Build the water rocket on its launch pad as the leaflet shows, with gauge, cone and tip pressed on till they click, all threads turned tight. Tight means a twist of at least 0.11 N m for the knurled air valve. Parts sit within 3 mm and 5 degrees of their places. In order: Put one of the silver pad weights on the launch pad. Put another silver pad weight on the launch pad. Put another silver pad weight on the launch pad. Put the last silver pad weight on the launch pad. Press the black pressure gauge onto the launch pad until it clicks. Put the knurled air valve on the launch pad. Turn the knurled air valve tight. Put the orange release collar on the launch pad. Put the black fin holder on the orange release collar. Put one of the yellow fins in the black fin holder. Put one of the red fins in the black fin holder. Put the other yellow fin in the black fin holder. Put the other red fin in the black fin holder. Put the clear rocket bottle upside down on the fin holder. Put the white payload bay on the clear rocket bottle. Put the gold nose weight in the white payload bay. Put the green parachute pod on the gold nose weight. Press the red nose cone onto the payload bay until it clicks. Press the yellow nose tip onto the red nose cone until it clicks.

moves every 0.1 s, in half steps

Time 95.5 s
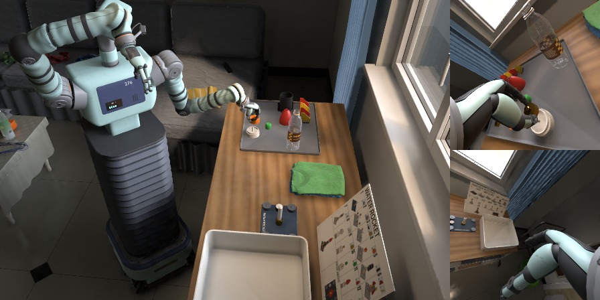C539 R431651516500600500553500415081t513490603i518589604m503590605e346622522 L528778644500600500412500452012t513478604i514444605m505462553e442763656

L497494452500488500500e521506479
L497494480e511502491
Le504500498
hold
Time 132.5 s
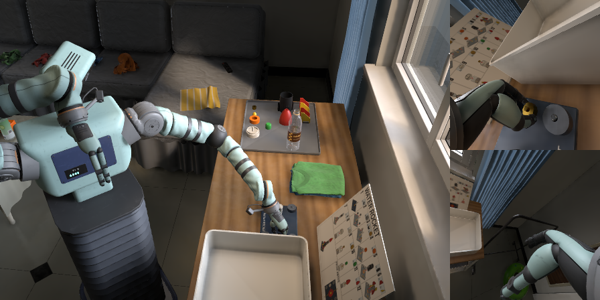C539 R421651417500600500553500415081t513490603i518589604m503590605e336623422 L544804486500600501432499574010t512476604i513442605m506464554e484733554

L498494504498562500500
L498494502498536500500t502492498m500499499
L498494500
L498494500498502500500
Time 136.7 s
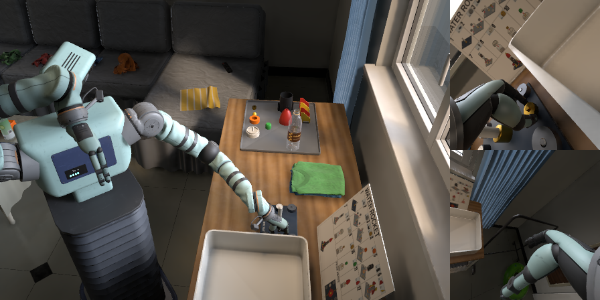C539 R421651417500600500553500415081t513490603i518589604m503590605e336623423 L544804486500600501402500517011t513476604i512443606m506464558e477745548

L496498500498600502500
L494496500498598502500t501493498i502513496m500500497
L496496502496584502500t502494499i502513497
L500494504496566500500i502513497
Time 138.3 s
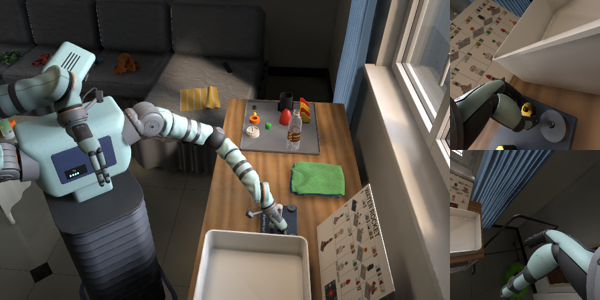C539 R421651417500600500553500415081t513490603i518589604m503590605e336623423 L544804485498600500413499549017t512480604i512438606m506463554e482737554

L502494502502396496500i500498499
L500496500502396498500i500499500m500500503
L498496498502396498500i500501500m500500505
L496496498502398498500t500501500m500500505
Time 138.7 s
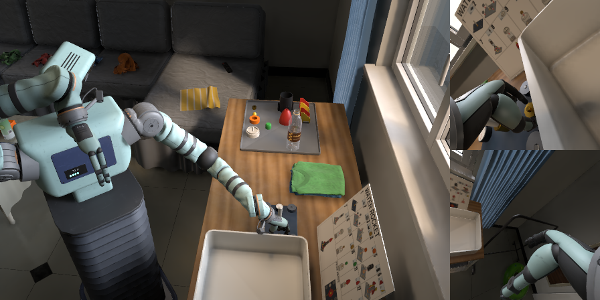C539 R421651417500600500553500415081t513490603i518589604m503590605e336623423 L545804486500600499404499473019t512482604i512437605m506463556e474751538

L496498498504400500500m499500505
L494498498504412500500m499500504
L494496496502432500500
L494496498502462500500
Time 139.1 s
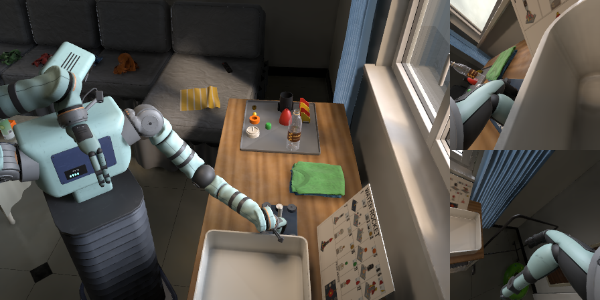C539 R421651417500600500553500415081t513490603i518589604m503590605e336623423 L545804486501600499440500420020t512483604i512438605m505464561e472752515

L494498500502486502500m500500501
hold
hold
L496496498500506500500t500498500i500503500
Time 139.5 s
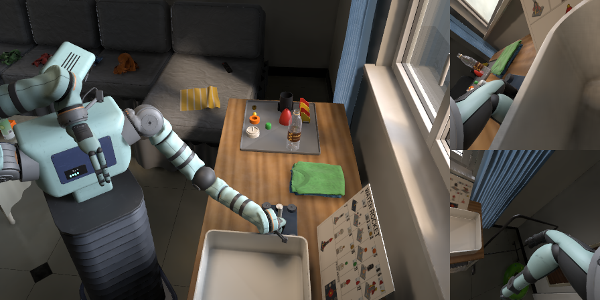C539 R421651417500600500553500415081t513490603i518589604m503590605e336623423 L544804486500600500445500416019t512483604i512438605m505464562e473751513

L496496498500510500500t500495500i500505500
L498496500500510500500
L498496502500514500500t500496500i500505500
L498496502500524500500t501500500i500502500
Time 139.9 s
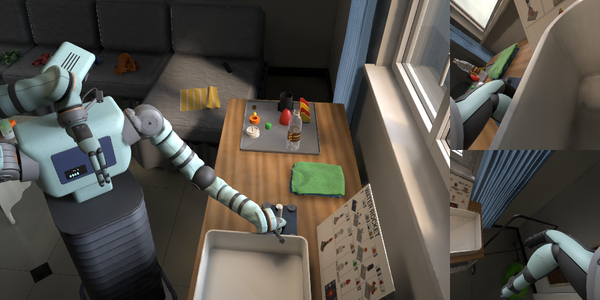C539 R421651417500600500553500415081t513490603i518589604m503590605e336623423 L544804486500600500438500421014t512479604i512441606m505464562e472752515

L498496500500536500500t500496499i501505499m500500499e501506546
L498496500498562500500t501493498i502508498m500500497
L498496502498588500500
L496496502498600500500t500493498i501508498m500500497e517476613
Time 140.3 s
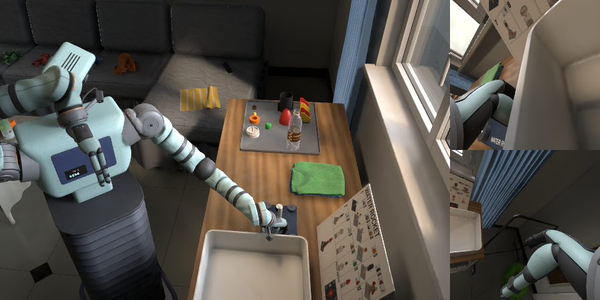C539 R421651417500600500553500415081t513490603i518589604m503590605e336623423 L544804486500600501410500457012t514478604i513443605m505464560e473753531

L496496500498602500500t500492498i501509498m500500497
L496496500498604500500t499492498
L496496500498602502500t499492498i501511497m500500497
L496496500498600502500
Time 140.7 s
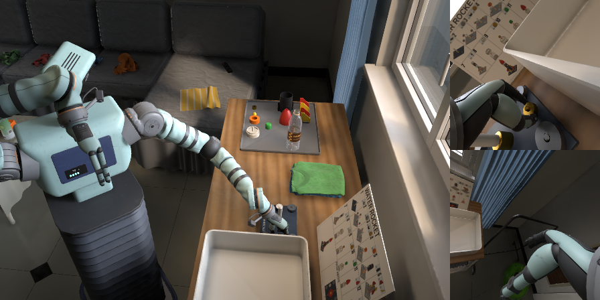C539 R421651417500600500553500415081t513490603i518589604m503590605e336623423 L544804486500600501406500534011t513476603i512442605m505464556e479742551

L496496500498598502500i502512497m500500498
L496494502498586502500t501493499m500500498
L500494504496568502500
L500494502496540500500
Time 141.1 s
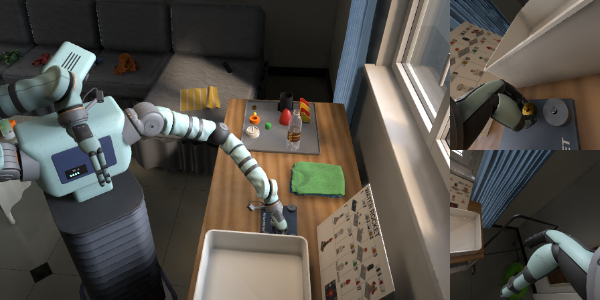C539 R421651417500600500553500415081t513490603i518589604m503590605e336623422 L544804486500600501445499584011t512476604i513442605m505464554e487729554

L498492500498514500500m500499499
Lt501494499i501510498
Lt501493498i501511497m500499499
Lt501494499i501509498
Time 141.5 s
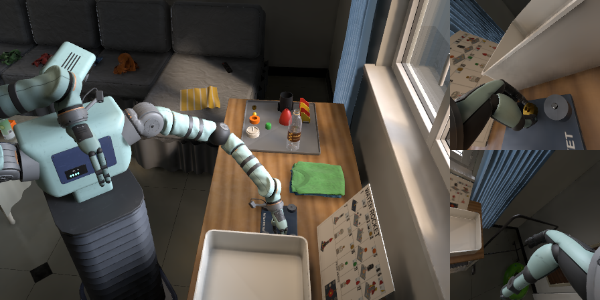C539 R421651417500600500553500415081t513490603i518589604m503590605e336623423 L544804486500600500450500587012t513477604i512443605m505463553e487729553

L496494500500496500500t500498499i501504499
L496496500500488500500t500501500i501500500m500501501
L498496502500474500500t500501500i500499500
L496496502500460500500t500502500i500498500
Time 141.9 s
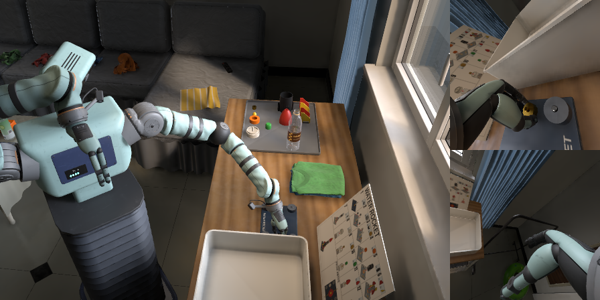C539 R421651417500600500553500415081t513490603i518589604m503590605e336623423 L544804486499600500442499581013t512478604i513441606m505463553e487728554

L496496500500440500500t500503500i500498500
L498496498500422498500i500498500
L500496500500412498500
L500496502500410498500
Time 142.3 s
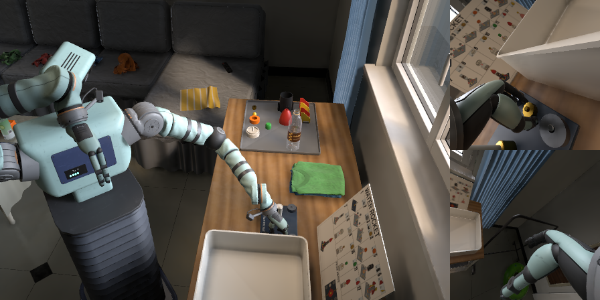C539 R421651417500600500553500415081t513490603i518589604m503590605e336623423 L544804486499600500408499539017t512480604i513438606m505463554e482737553

L498496500502410498500t501502500m500500504
L498496498502410498500m500500505
L496496500502410498500m500500505
L496498500502412500500m500500505
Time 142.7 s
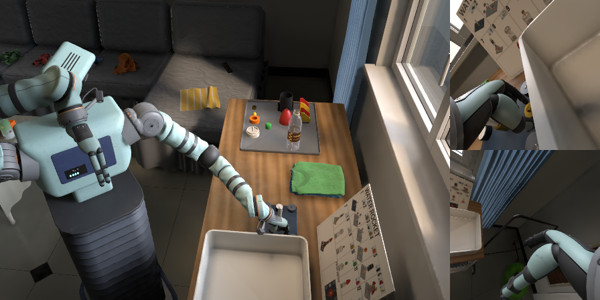C539 R421651417500600500553500415081t513490603i518589604m503590605e336623423 L544804486500600499404500472019t513482604i513438606m505464558e476749539

L496498498504424500500t500501501
L494498498504438500500m500500503
L494498498502462500500
hold
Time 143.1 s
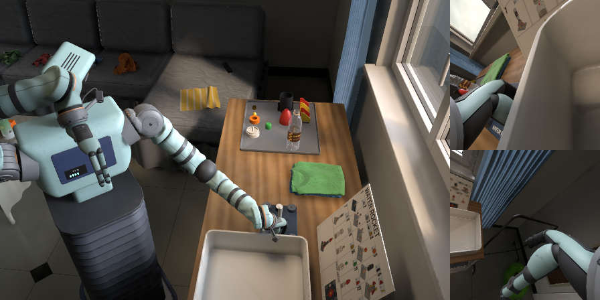C539 R421651417500600500553500415081t513490603i518589604m503590605e336623423 L544804486501600500426500432020t513483605i513438606m505464562e473752523

hold
hold
L496496500500504502500t500496500i500503500
L498496500500508502500t500494500i500506500
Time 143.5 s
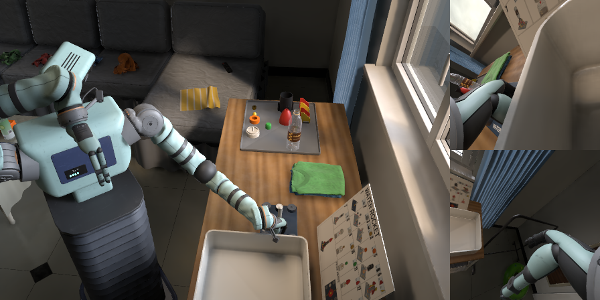C539 R421651417500600500553500415081t513490603i518589604m503590605e336623423 L544804486500600500426500433019t513482605i513438606m505464562e473752523

L498496500500512500500t500494500
L498496500500514500500t500498499i500502499
L498496500500522500500t500495498i500506498m500500499
L498496502500536500500t500491497i501510497m500500497e509492546
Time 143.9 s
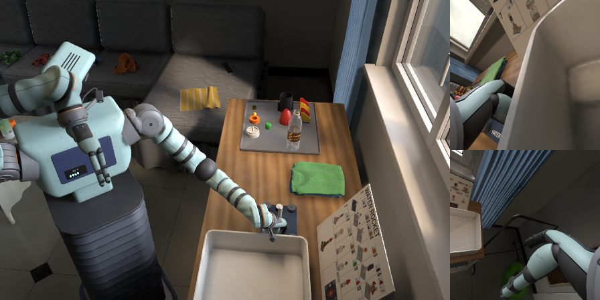C539 R421651417500600500553500415081t513490603i518589604m503590605e336623423 L544804486500600501418500442013t513478604i513442605m505464562e474752527

L498494502498556500500t500489497i501511497
L496494502498574500500i502510498m500500497
L496496500498584500500m500500497
L498496500498586500500t500491498
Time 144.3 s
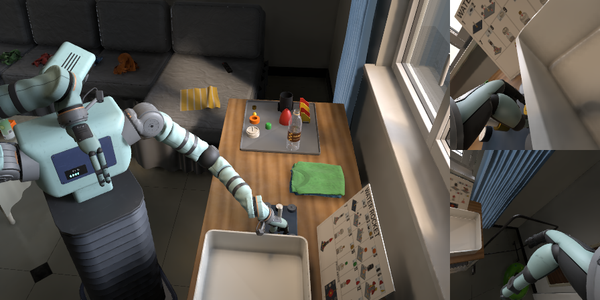C539 R421651417500600500553500415081t513490603i518589604m503590605e336623423 L544804486500600501400500491011t513476604i513443605m505464558e477747543

L496494502498584500500m500500497e528444564
L496496500498586502500
L496496500498586502500
L496496500498584502500i501512497m500500498
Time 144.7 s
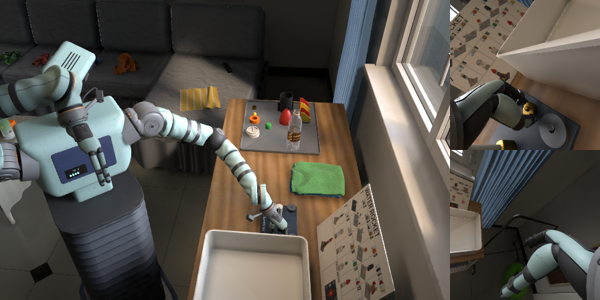C539 R421651417500600500553500415081t513490603i518589604m503590605e336623422 L544804486500600501415500553010t512476604i513442605m505464555e483734554

L496496500498572502500
L498494502498556500500
L498492502498532500500i502511497m500499499
L498494500
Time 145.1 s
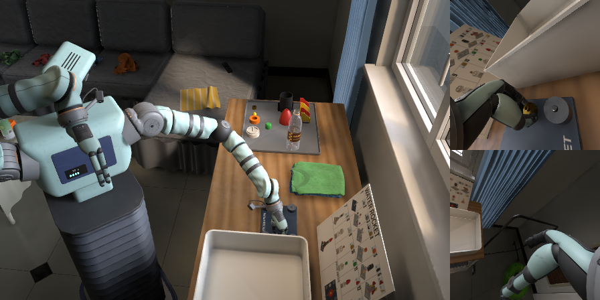C539 R421651417500600500553500415081t513490603i518589604m503590605e336623422 L544804486500600500444500583011t514476604i512442605m505463554e489726554

hold
hold
L496494500500494500500t498494498i502508498
L496496500500488500500t499498500i500503500
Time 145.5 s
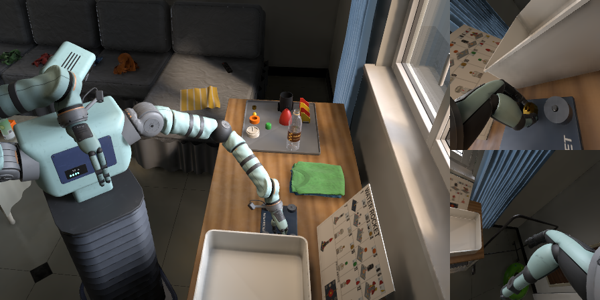C539 R421651417500600500553500415081t513490603i518589604m503590605e336623422 L544804486500600500443500582011t515476604i512442605m505463553e489726553

L496496500500478500500t500501500i500499500
L496496500500468500500i500499500
L496498500500462498500t501502500i500498500
L498496500500462498500t501502500i500498500
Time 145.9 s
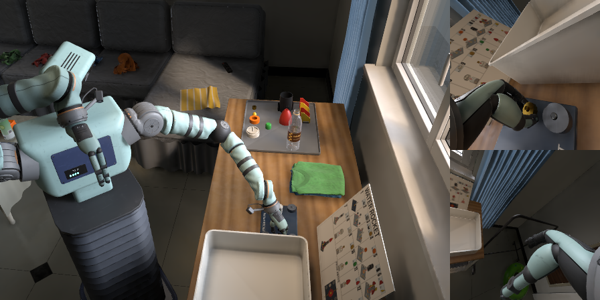C539 R421651417500600500553500415081t513490603i518589604m503590605e336623423 L544805486500600500426500567014t514478604i512440605m505463553e487728554

L498496500500466500500t501503500
L498496500500474500500t500502500
L498496500500486498500t499503500m500500501
Lm500501503
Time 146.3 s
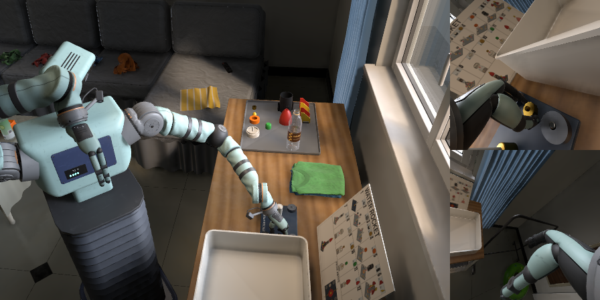C539 R421651417500600500553500415081t513490603i518589604m503590605e336623423 L544805486500600500415500552017t515480604i512438605m505463553e485732554

Lm500500505
Lt499501500m500501506
Lt499498500i501503500m500500506
Lt499496500i501505500
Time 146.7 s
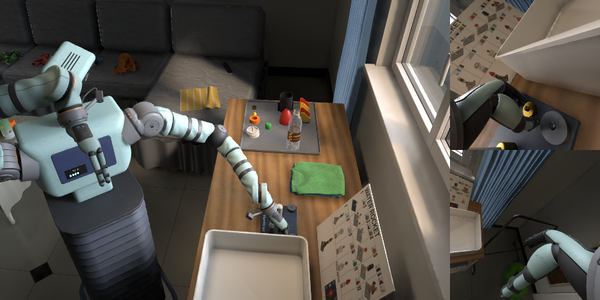C539 R421651417500600500553500415081t513490603i518589604m503590605e336623423 L544805486500600500415500552018t514482604i512439605m505464560e485732554

L498496500500502500500t499496500i500505500
Lt499496500i500499500
L498496502500504500500t500496500i500499500
Lt500495499i501509498
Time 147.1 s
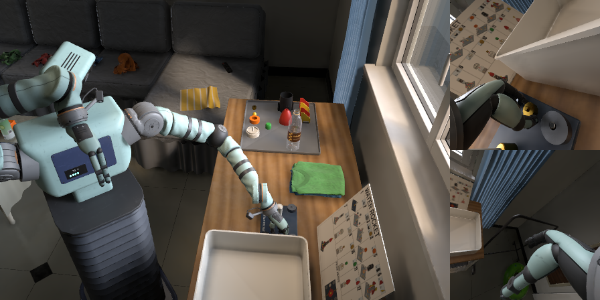C539 R421651417500600500553500415081t513490603i518589604m503590605e336623423 L544805486500600500416500554014t513478604i513439606m505463562e485732554

L498496500500506500500t501488497i502516496m500500497
L496496500500518500500t501490497i502513497
L496496500500532500500t501493498i501509498
L496496500500550502500t501492498i501510498m500500497
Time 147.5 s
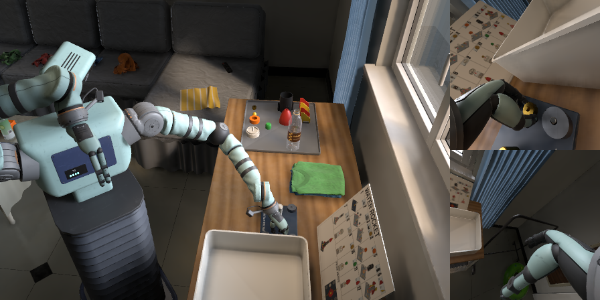C539 R421651417500600500553500415081t513490603i518589604m503590605e336623423 L544805486500600500424500565011t514477604i513442605m505463559e487729554

L496496500500558500500t500493498i501509498
L498494502500538498500t499492498i501511497m500500497
Lt498490497i502513496m500500497
Lt497488497i502515496
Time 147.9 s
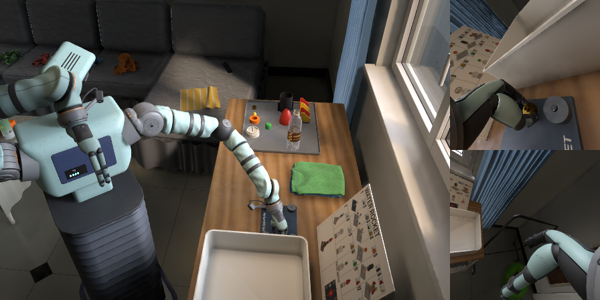C539 R421651417500600500553500415081t513490603i518589604m503590605e336623422 L544805486500600500445500583011t515476604i512443605m505463556e490724553

Lt498486495i503517495m500500498
Lt497484494i503518494m500499498
Lt498483494i504519493
Lt499492498i502510498m500500499
L498492500t500501500i499500500m500501501
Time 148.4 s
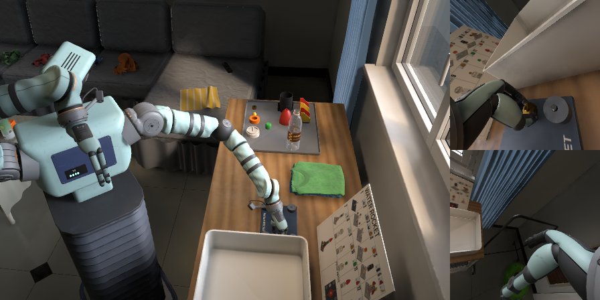C539 R421651417500600500553500415081t513490603i518589604m503590605e336623423 L544805486500600500444500583011t515476604i513443605m506463553e490724553

Lt500501500i499499500
L496492500t500502500i500499500
L496492500t500502500i500498500
L498492500t500503500i500498500
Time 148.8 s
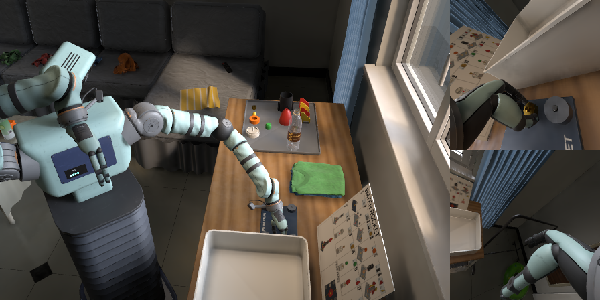C539 R421651417500600500553500415081t513490603i518589604m503590605e336623423 L544804486500600501445500583014t516478604i512440605m506464554e490723553

L498484500t500503500i500497500
L496468500t499504500i500498500m500500503
L496454502t498503501m500500505
L496448500t498503501m500500505
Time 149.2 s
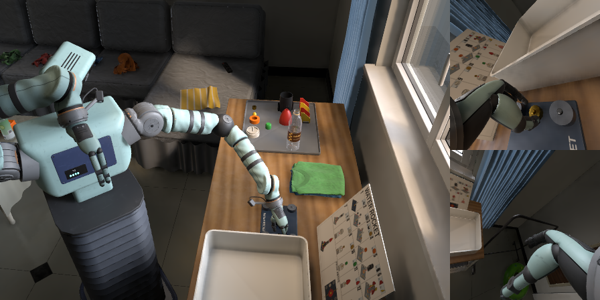C539 R421651417500600500553500415081t513490603i518589604m503590605e336623423 L544800486500600501445500583018t515481604i512438605m506464556e491719555

L498456500m500500505
Lt499501500
L498492500
Lm500500501
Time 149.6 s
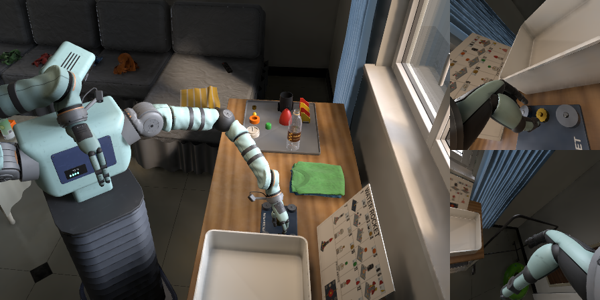C539 R421651417500600500553500415081t513490603i518589604m503590605e336623423 L544793486500600501445500583021t513484605i512437605m506464561e492715557

hold
Lt499501500i501499500m500500501
Lt499506501i501492501m499499508
Lt499516501i503483501m498489529
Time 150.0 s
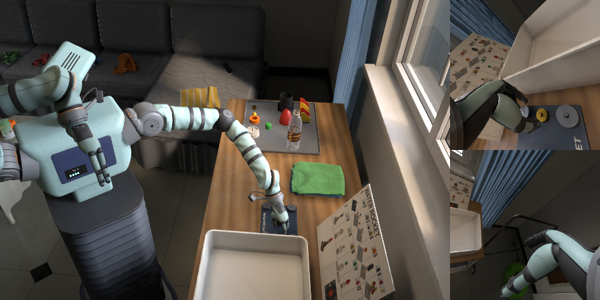C539 R421651417500600500553500415081t513490603i518589604m503590605e336623422 L544793486500600500445500583026t513487605i513433606m505464567e492715557

Lt500522499i504480499m498463540
Lt500521498i504482498m499451533
Li503489498m500463515
Lm500480502
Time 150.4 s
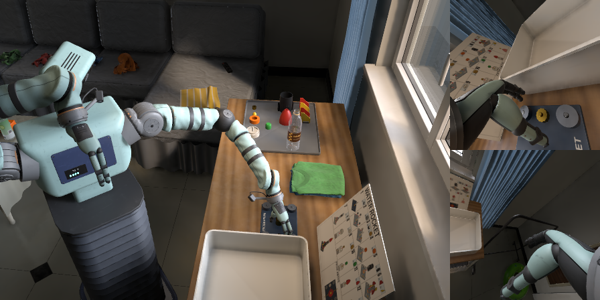C539 R421651417500600500553500415081t513490603i518589604m503590605e336623422 L544793486500600501445500583081t512509603i517411604m504419606e492715557

Lm500490500
Lm500493500
hold
hold
L496472502500494498500t500492501i500505501m500505499
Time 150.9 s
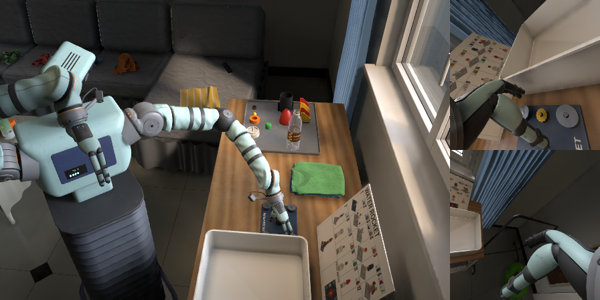C539 R421651417500600500553500415081t513490603i518589604m503590605e336623423 L544793486500600500445500583081t512511603i518411604m503410606e492715557

L494446506504484496500
L491424517509468491500t500493501i500505501
L488412525515452487500i500503500m500501500
L486418537517446485500t500494501i500504501m500502501
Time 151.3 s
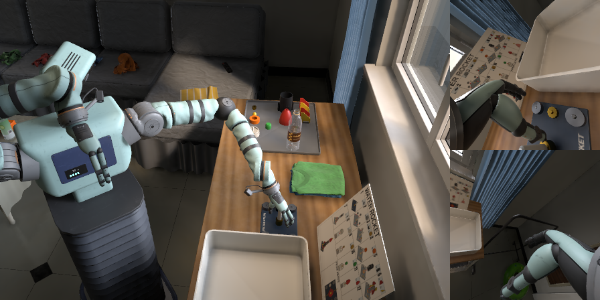C539 R421651417500600500553500415081t513490603i518589604m503590605e336623422 L543779489506600508427499568074t513503604i518417606m503415605e492703562

L487430547517444485500t500499500i500501500m500503500
L484446559521442489500t500497500i500501500m500502500
L481456571523442490500t500502500m500502500
L477464586524444494500
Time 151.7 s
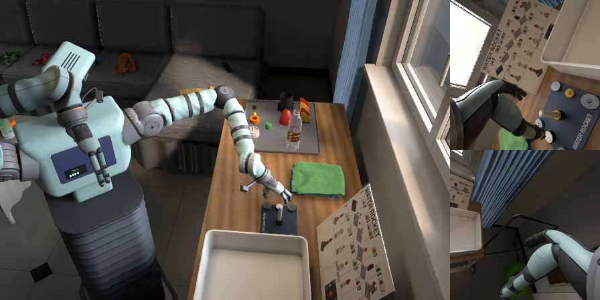C539 R421651417500600500553500415081t513490603i518589604m503590605e336623422 L540766502508597525405500531069t513500605i518419606m503418605e492692564

L476472596524446496500
L474478598522452499500m500501500
L476486592518458501500
L479492577514468501500
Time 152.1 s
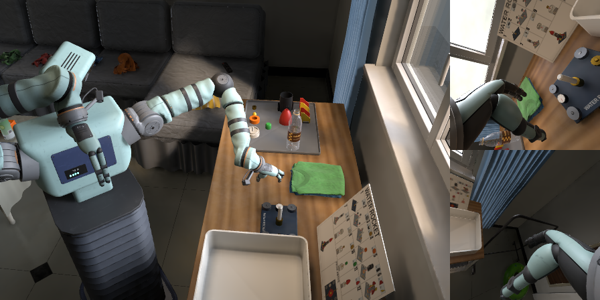C539 R421651417500600500553500415081t513490603i518589604m503590605e336623423 L535762523499592539400501495070t512502605i518419606m504419605e491679563

L484494561510478501500
L490494535506488504500
L495496512
hold
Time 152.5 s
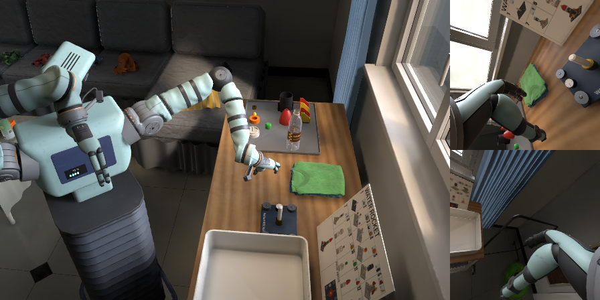C539 R421651417500600500553500415081t513490603i518589604m503590605e336623422 L533762531493590543401500485070t512502605i518419606m504419605e490674562

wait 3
L498496502
hold
hold
L496496502
